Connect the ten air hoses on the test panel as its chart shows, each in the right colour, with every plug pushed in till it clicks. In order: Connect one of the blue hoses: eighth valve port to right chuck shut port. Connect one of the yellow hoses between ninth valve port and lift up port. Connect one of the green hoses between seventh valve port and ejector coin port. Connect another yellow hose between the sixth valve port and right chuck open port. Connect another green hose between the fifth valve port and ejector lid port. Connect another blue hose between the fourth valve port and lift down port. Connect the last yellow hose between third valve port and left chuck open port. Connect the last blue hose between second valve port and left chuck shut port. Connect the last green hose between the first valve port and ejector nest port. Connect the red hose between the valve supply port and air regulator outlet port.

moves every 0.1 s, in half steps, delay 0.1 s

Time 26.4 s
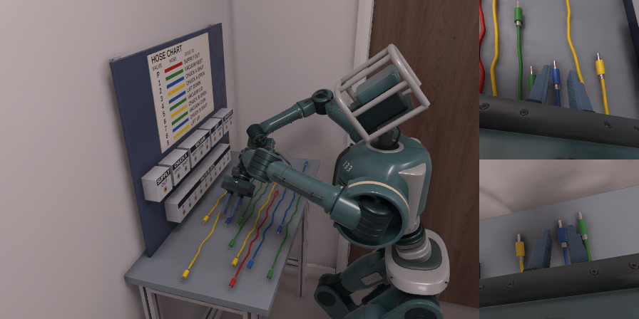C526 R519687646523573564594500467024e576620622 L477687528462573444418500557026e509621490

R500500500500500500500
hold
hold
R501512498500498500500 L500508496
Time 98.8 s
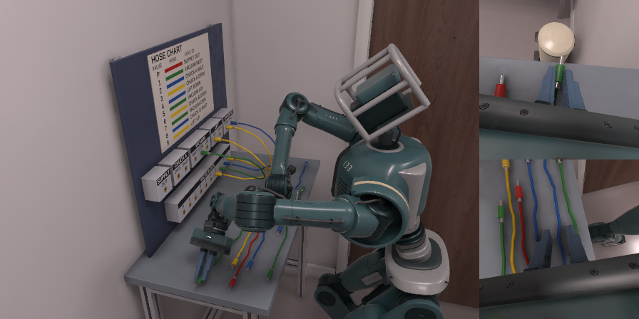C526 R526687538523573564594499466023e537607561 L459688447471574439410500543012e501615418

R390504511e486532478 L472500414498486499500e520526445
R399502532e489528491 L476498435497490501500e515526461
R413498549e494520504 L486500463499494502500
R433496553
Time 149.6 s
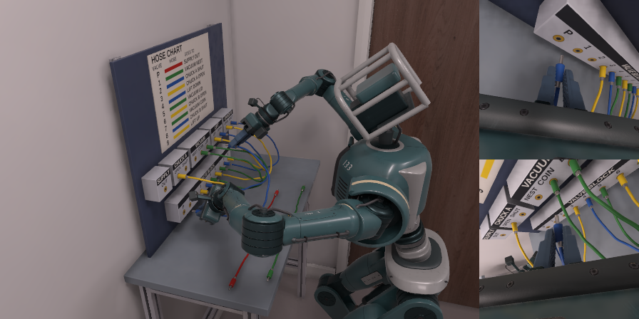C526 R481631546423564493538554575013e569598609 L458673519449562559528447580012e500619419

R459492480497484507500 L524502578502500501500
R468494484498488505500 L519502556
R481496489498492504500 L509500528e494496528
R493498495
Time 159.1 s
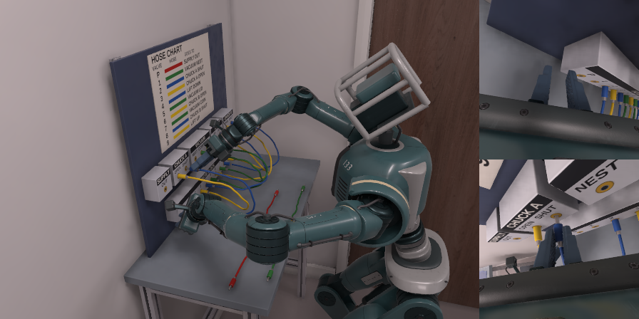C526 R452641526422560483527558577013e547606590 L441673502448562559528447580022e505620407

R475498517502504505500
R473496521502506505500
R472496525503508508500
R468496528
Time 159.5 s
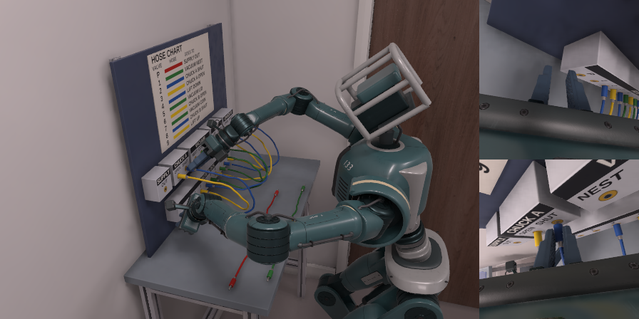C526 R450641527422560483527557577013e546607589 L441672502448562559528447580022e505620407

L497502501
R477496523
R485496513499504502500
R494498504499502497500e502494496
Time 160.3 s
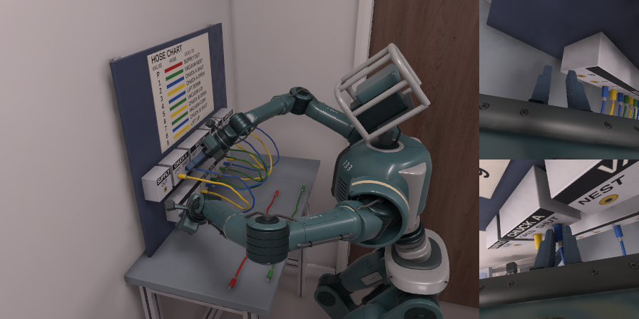C526 R449641527422560482527558577013e546606589 L441672502448562559528447580022e505620407

R500500500500500500500
hold
hold
hold
R500500500500500500510
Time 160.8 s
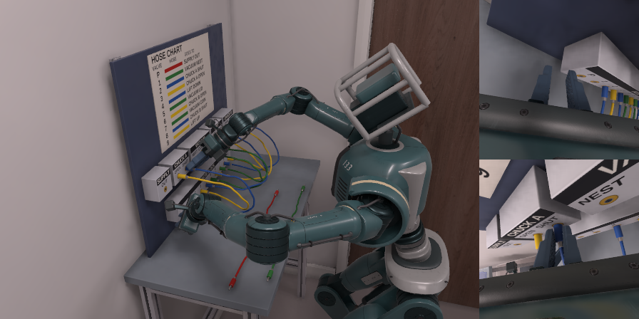C526 R449641527422560482527558577013e546606589 L441673502448562559528447580022e505620407

hold
hold
hold
hold
R506488507 L508502486496494498500
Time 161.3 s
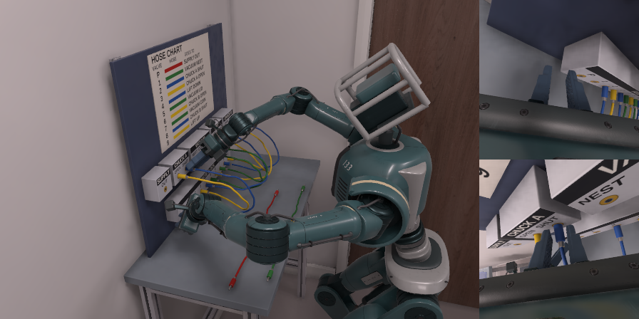C526 R449641527422560482527558577023e546606589 L441673502448562559528447580022e505620407

R513474515500502500500 L517506466495486498500
R525460507 L525506452493478497500
R536454494 L527508449493476497500
R546458494503508497500 L530508446491474496500
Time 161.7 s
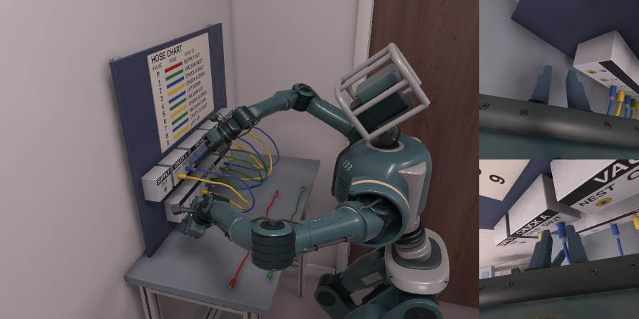C526 R454633528422560483528558577023e550602591 L446674494443566548515451586022e509621402

R557470503505518493500 L534510443489472495500
R569484513505526489500 L538508443489470495500
R577496523506532487500 L541508442489470495500
R584506528506536485500 L542506444487468494500e513494486
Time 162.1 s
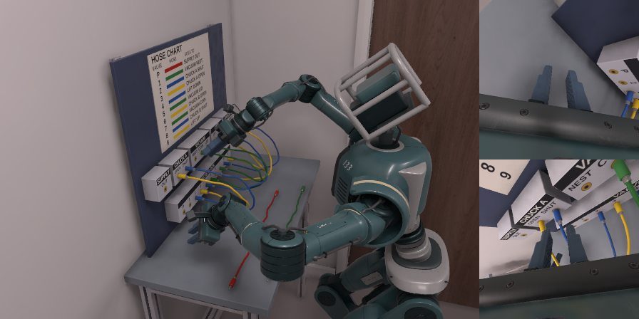C526 R468629530425566498544553572023e555594591 L453676481437571530495457590022e513622396

R590516533507536484500 L546504446488466493500e510488493
R595524537507536484500 L547504448486464492500
R597532543509538484500e530470500 L549504449485464494500
R598538545509538484500e528474501 L551502455485464494500
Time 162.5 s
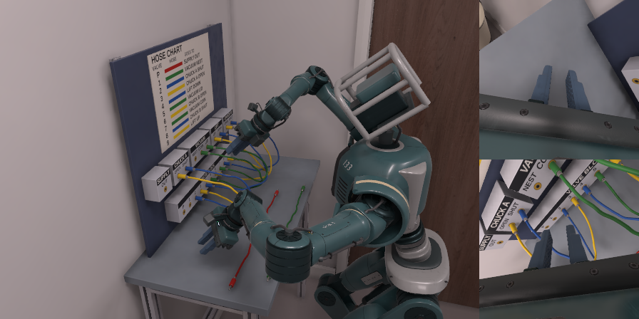C526 R491634539436573524570542558023e561587591 L465677469435576504467468589022e514620395

R599544548507536484500e524482504 L553502458485464494500
R597550552506536485500 L556502463485464494500
R595556553507538484500 L557504466486464492500
R591562551507538484500 L559506471486462492500
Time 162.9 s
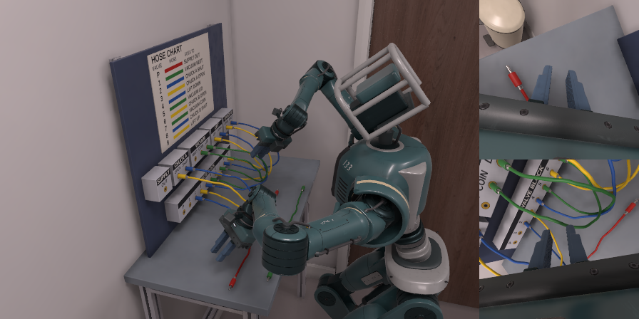C526 R511645549453578542587531539023e566584593 L476677460441578480443478579022e512618398

R586568553507536484500 L559506476486464492500e475480542
R582572556507536484500 L560508483486464492500
R580574557507538484500 L559510489487464494500
R572576554506538485500e488518508 L560514493487466494500
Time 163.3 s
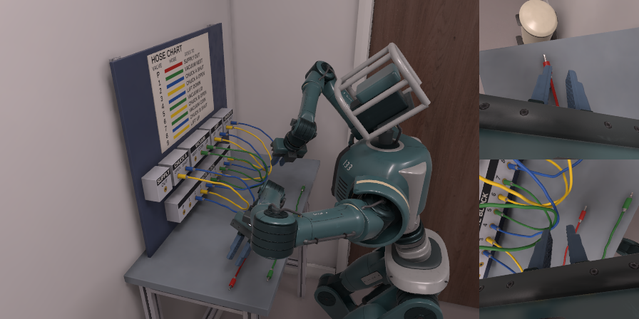C526 R527658559472579554596521519023e565586595 L487679457451578460425487565022e506614408

R569578552506536485500e484522506 L558514497488470493500
R565574551506536485500 L556514501490472493500e476492555
R562572549507536484500 L553516504489472495500e479480563
R557568545507536484500 L550516505489474495500e484474567
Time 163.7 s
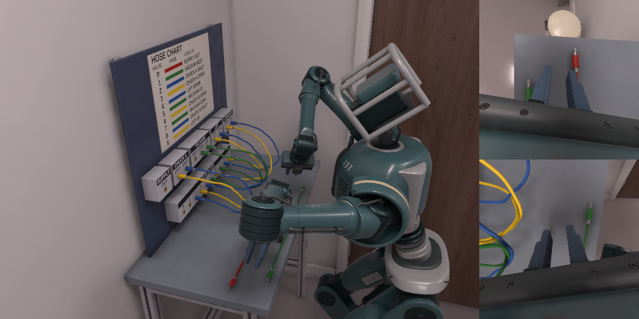C526 R543676571500577563599508490023e562592597 L501682457466575443412496547022e501613420

R550562540506536485500 L547516508492476494500e488476562
R542552534506534487500 L540514509495480496500e491488551
R536544527505530489500 L534512508495484496500
R523528517503518493500 L522508505
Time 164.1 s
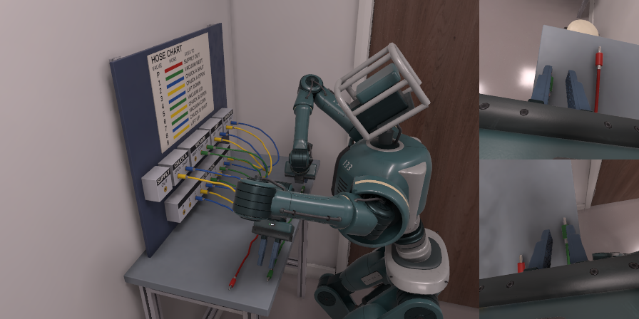C526 R551685577520574564595501469023e558600600 L508685458476573436406500535022e499610431

R508510506502508496500
L502500501500500500500
L500500500
R500502500500498500500 L500502500
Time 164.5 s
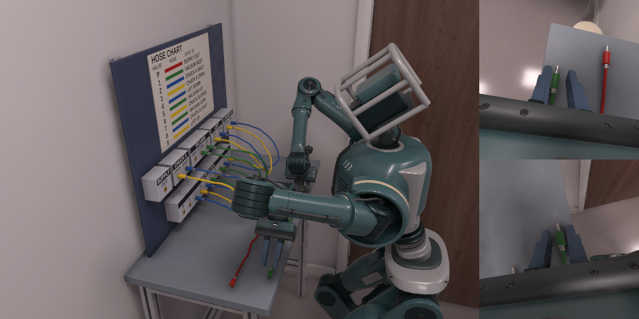C526 R552687578524573564594500466023e557601600 L509685458477573436406500534022e499610432

R498514499500496500500 L503516503500498500500
R496530500500496500500 L505532509500494500500
R496536500500496500500 L503538508
R497532501 L500534504
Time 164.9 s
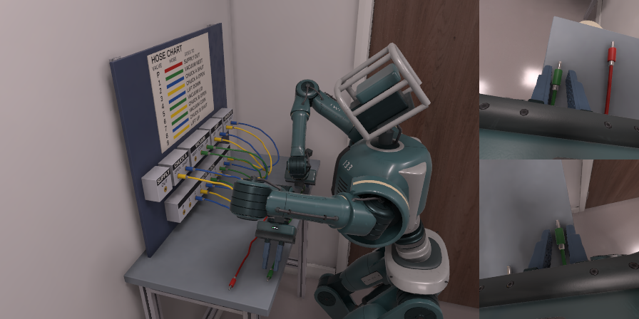C526 R552692578522573565595500468023e554605599 L510690460479573435405500532022e497614435

R498520499 L500522500
hold
L500502500502500501503
R500502500497500501478 L500502500502500501478
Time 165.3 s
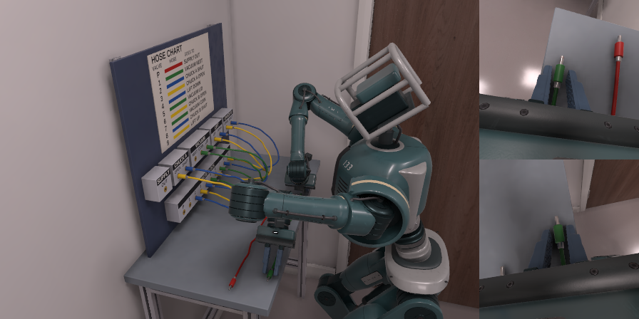C526 R552694578522573565595500469023e553606599 L510693460478573435405500531023e496616436

hold
R497502501499500502500
hold
hold
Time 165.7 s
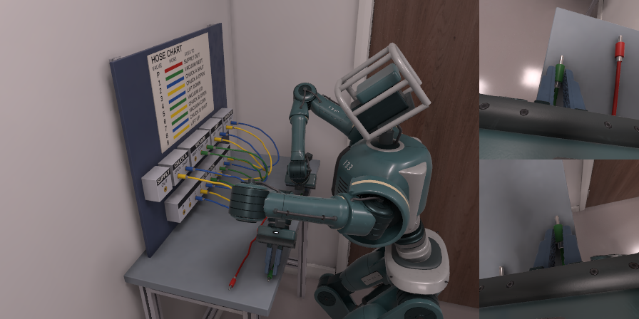C526 R552694578522573564595500468013e553606599 L510693460478573435405500531012e496616436

hold
R495482502 L495482502
R489458504 L489458504
R488436503 L487436505e519452487
R485426504 L482426505500502500500e528430491
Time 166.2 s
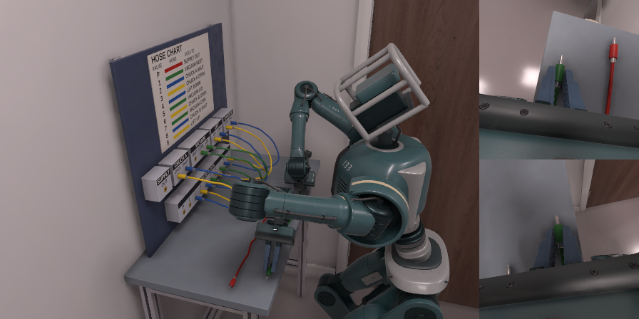C526 R550688578521574564595500469013e558601601 L509687460478573436405500532012e498610434

R478424499500496500500 L474430508504512502500e530434481
R473424492499490502500 L466440509509522504500e529456465
R469430486500484504500 L457454507512530507500
R464432482499480506500 L451460507514534508500
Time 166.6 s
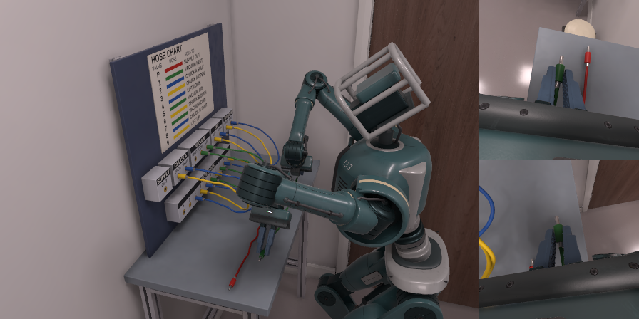C526 R545672578517574564596501473013e564593601 L503673462470576442409496542012e504600427

R462436477497476507500e524466486 L447468507514536508500
R459438473497472507500e528456477 L443476505515536506500
R456444470497470507500e527454473 L441484505514536508500
R453446468496468509500e522466479 L438488506516534509500
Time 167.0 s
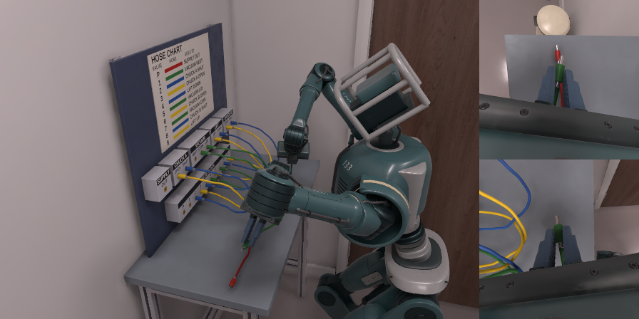C526 R537659573501576565599506492013e570584596 L491667464453579461424486563012e510601413

R449448467495466511500e517478490 L438492508516536509500e521538433
R446450463495464511500e511488494 L438496508516536507500
R443454462495464511500e506492496 L437500509515536506500
R443458462495464511500e505496498 L438502512514534508500
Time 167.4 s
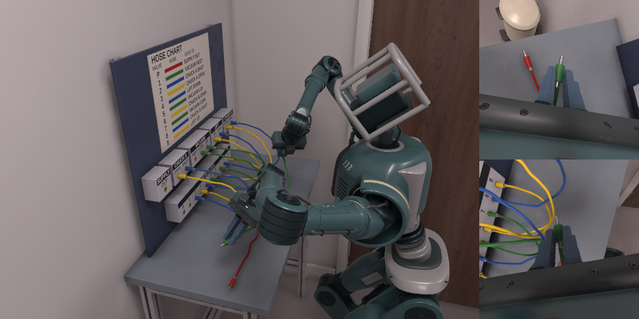C526 R526648565479578560598513517013e572581594 L478666465441579484444474578012e514609400

R441462461493462510500e503498499 L439506515514534508500
R439464460493462510500 L441508515516536507500
R437466459495464511500 L444508519516536507500
R436470461495464511500e484516506 L448510523516536507500
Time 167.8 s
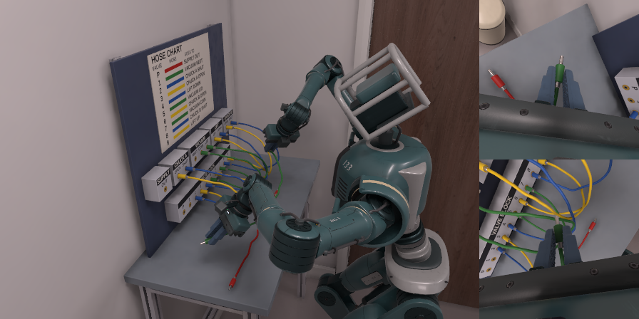C526 R511639556456577546587523544013e572581594 L464667469435575512470461587012e519617391

R434474460495462511500e482522512 L452512529516536507500
R434478462494462513500e484520511 L456512535516536507500
R433480464494462513500 L462512542516536507500
R435484465493464510500 L470512548515536506500
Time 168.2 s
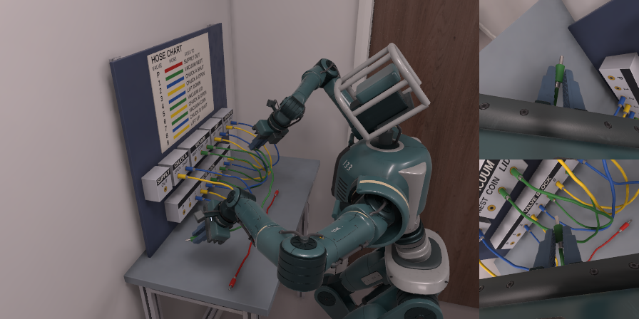C526 R497634548440574529569531565013e568585596 L454669477438569537496449586012e520621389

R434490467493466510500 L478512556515536506500
R435492469495466511500 L484512565516534507500
R438498473496468509500 L496510575515532506500
R441502476494470508500 L507508584513530506500e465492539
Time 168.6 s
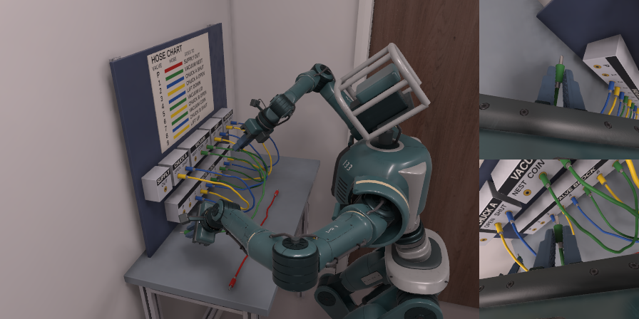C526 R484632542430571512551537577013e564590598 L450671488445562557517442580012e515623393

R443506479494474508500 L516506597
R446510485497478507500 L527506603504506500500
R450516489498482505500 L530504605
R457522494498486505500 L527504597
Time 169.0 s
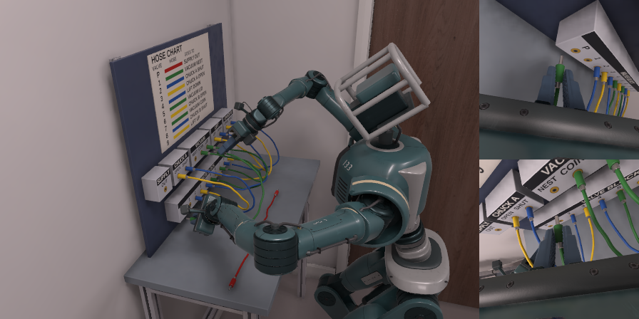C526 R472634538426567497535542584013e559597599 L455672508451558565526438574012e505623407

R462528501498492504500 L523502578e466502562
R469532506 L517502556
R482522505 L509500530
hold
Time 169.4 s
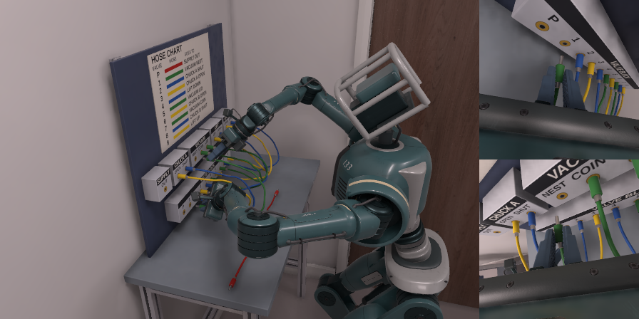C526 R464640539425566493530543585013e556601599 L459673523451558565526438574012e500623417

hold
hold
R499500502
hold
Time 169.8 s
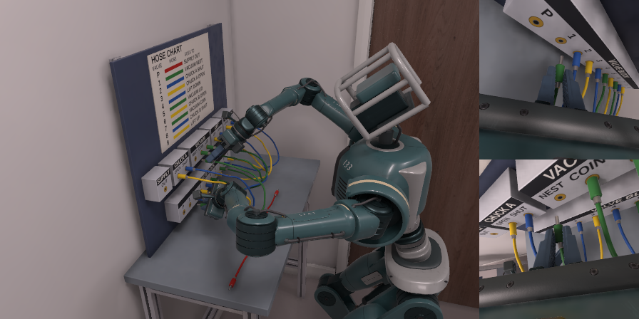C526 R464640539425566493530543585013e556601599 L459673524451558565526438574012e500623417

L500500500
hold
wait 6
R494502508 L492502499
R488502517 L483502499500498500500
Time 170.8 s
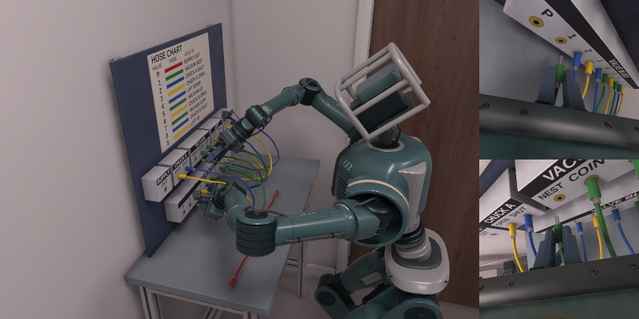C526 R464640540425566493530543585013e556601599 L458673523451558565526438574012e500623417

R482504521499500497500 L478504501
R479502517 L479502504
R477500512 L481500505
R477500507 L482500505
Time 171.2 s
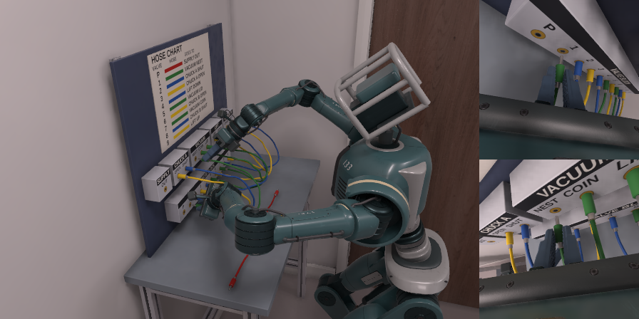C526 R460641543426567493530543585013e555603599 L454674524450558565526438574012e499623419

R477500507 L482500507
R476500509501502503500e495498491 L478498506499498502500
R476498514502502505500 L474496504501496503500
R473496517501504507500 L468494503502496505500
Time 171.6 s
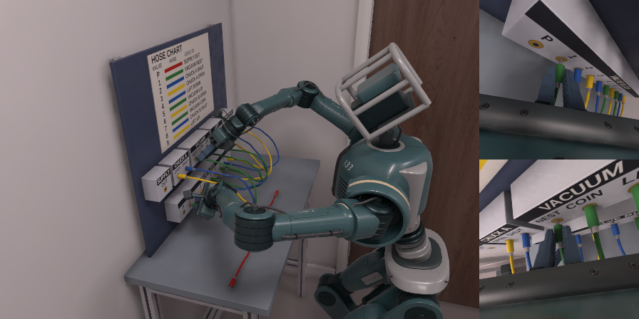C526 R456641544426567493530543585013e554603598 L451674525450558565525438575012e498623421

R473496521502504510500 L469492502503494508500
R471496522502506510500 L464492502
R476494520 L467492501501494507500
R479496519 L474492499
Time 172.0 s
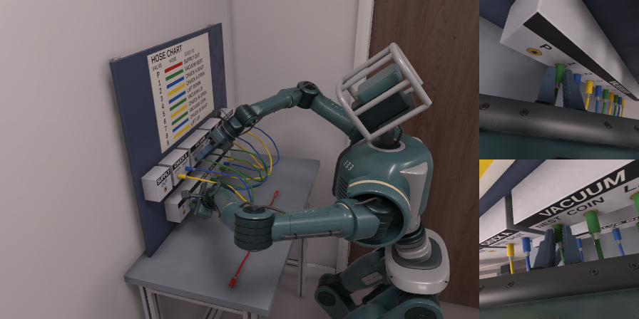C526 R455641545425565493529543585013e553604597 L449673526449557564526438575012e498624422

R486496511501502503500 L485496500501498503500
R495498502499500497500 L497500501499502497500
R496498500 L499500502
hold
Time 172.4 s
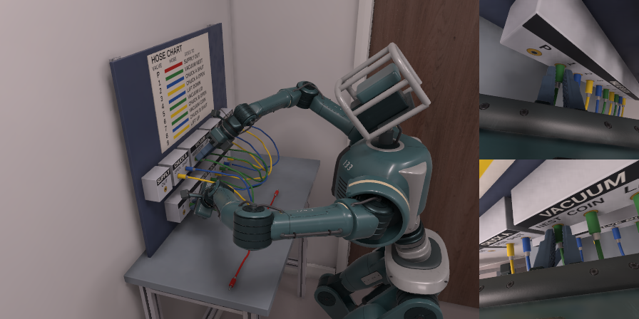C526 R455641545426567493530543585013e553604598 L449673526450558564525439575012e498623422

hold
R498502499500500500500 L500502500500500500500
hold
hold
hold
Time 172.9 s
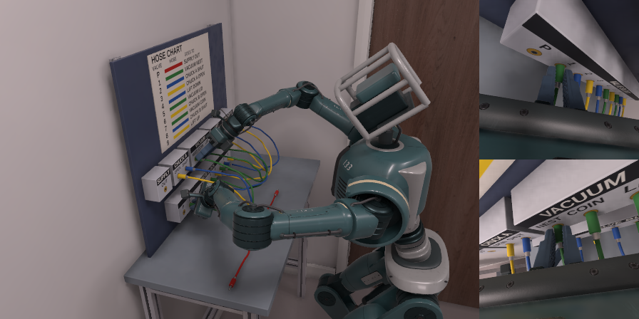C526 R455641545426567493530543585013e553604597 L449673526450558564526439575012e498623421

R500500500 L500500500500500500500
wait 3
R500500500500500500510 L500500500500500500510
hold
hold
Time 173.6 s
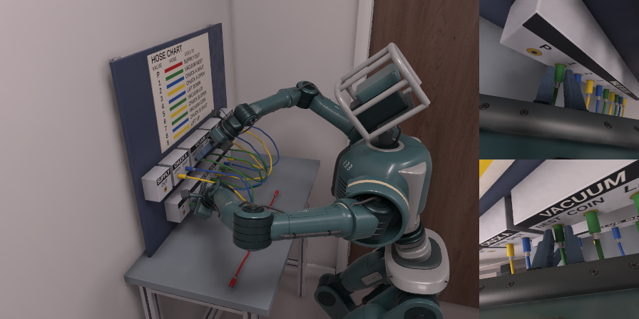C526 R455641545426567493530543585023e553604597 L449674526450558564526439575023e498623421

R500500500
R502496501 L499496497
R506482507 L497486488501500498500
R513466510 L491478470
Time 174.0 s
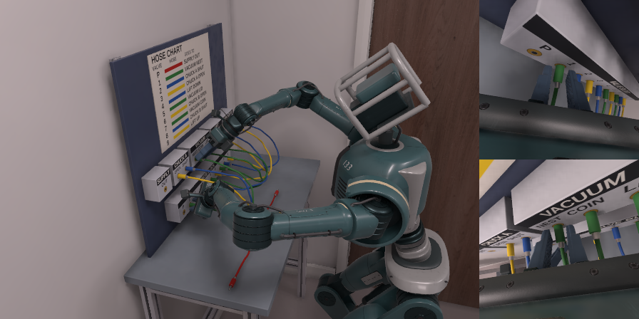C526 R456639545426567493530543585023e554603598 L449672525450558564525439575022e499622420

R525456502 L483490444
R539454491 L473506423
R552462490501506498500 L466512404
R563476495503512497500 L466510398498500499500e535494441
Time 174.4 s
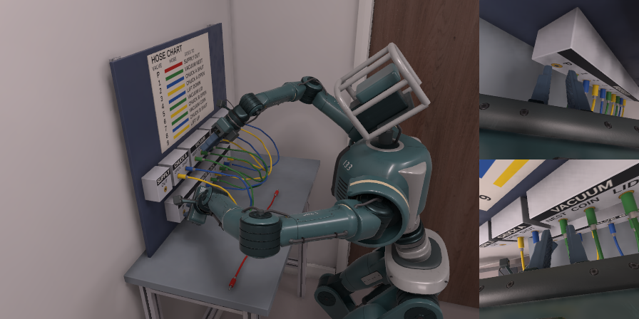C526 R463630545426567494532543585023e559598600 L444672509450558565525438575022e504621410

R574492502505516493500 L475510402496494498500e534494447
R580504507506522492500 L487510411492486499500
R587516510507526490500 L498512416486478496500
R594524511508528491508 L507512420485472495503
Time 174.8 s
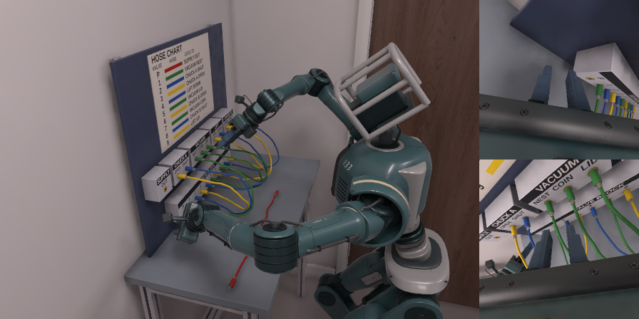C526 R480630545429570508546537580023e565592601 L440674490446562557517442580022e510621399

R596534516509532489500e527468492 L517512427483470495500
R599542519509534489500e523468488 L525510432483468495500
R598548521510534487500e513474486 L532510438483466495500
R597554523508536486500e505480483 L536510444483466495500
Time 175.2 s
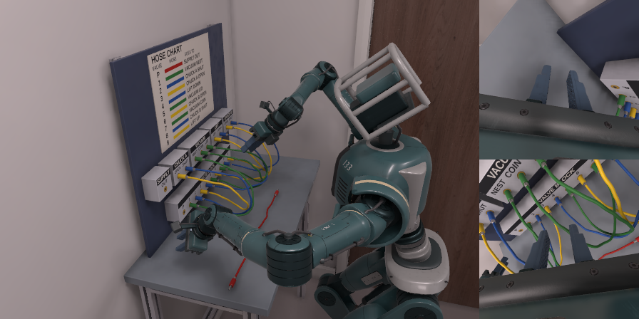C526 R501638549439574528566528570031e570586599 L445677475438570535495452588025e516622393

R594562526508538486500 L541512446481466494500e509510489
R589568526510538487500 L546510450481466494500
R581570529510536487500 L551510455481464494500
R572574530510536487500 L553510460481466494500
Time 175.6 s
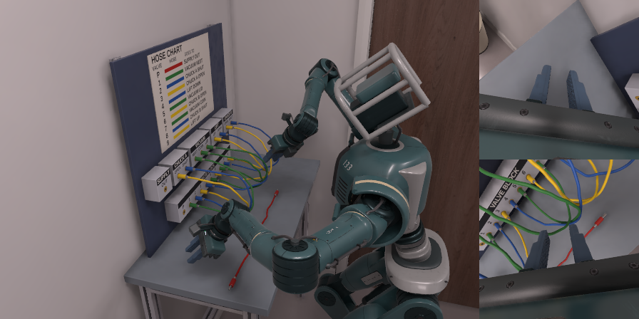C526 R520652554456576547584518551031e568584595 L455679464435576509471465589025e517623391

R560580533510536487500 L555512465481466494500
R547582532509534489500 L556512468481466494500
R535582535507532490500e458528481 L556512472481466494500
R524578535507528490500 L554510476481466494500
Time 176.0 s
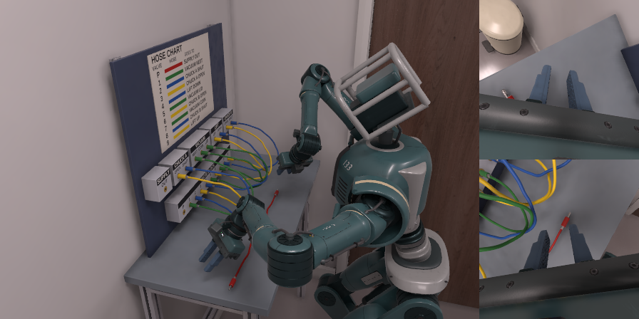C526 R531669561476575561596508529031e559588590 L466681456439578482448478583025e514621395

R511574533507526490500 L551512479481466494500e467480545
R501568533506524492500 L549512482482466492500
R489556530504518495500 L544512489482466492500
R475542526502512496500 L538510493483468495500e467486555
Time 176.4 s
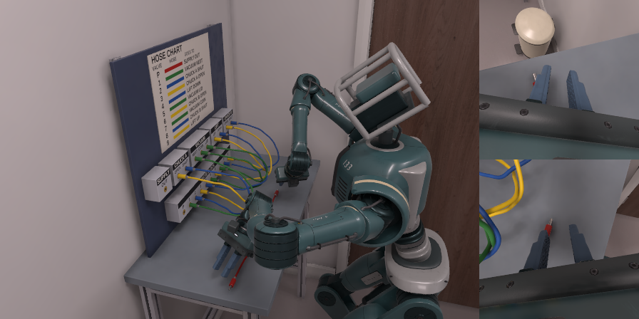C526 R532683568491573567599501512031e551597589 L477684452451576458428492569025e507618405

R462526522 L532512497485472495500e471488557
R457510518500502500500 L524510500487478494500
R472502509 L515506500493488497500
L504502500
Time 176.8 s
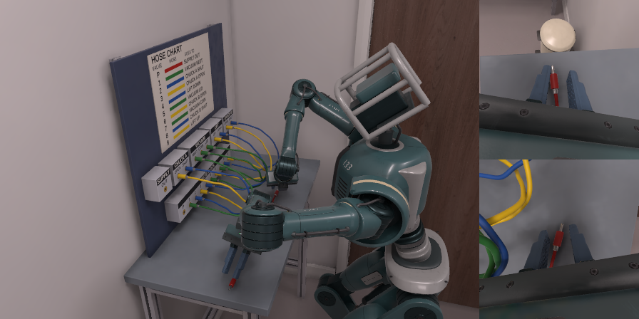C526 R525687572494573568600500509031e550600590 L482685452460573444418500557025e503617414

hold
hold
hold
R501502498 L499502502
R499516497 L504516506501498498500
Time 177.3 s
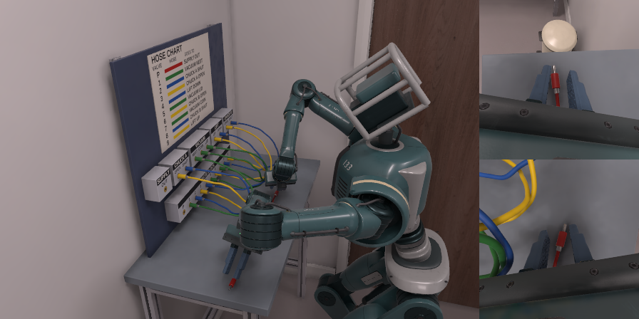C526 R525687572494573568600500509031e550600590 L482686452460573444418500557025e502617414

R495532496500498500500 L506532511
R496536498 L505536509
R500532500 L501530503
R500518500 L500516500
